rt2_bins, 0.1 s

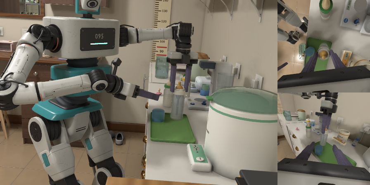R 414 33 140, 17 93 -32, 98 -17 0, 80. L 447 213 142, -1 0 -100, 54 84 0, 55. Base. Camera 1126 -909 453, -61 75 -25, 77 64 6

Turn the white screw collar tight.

0 128 128 128 128 128 128 95 128 128 128 128 128 128 107 128 128 128
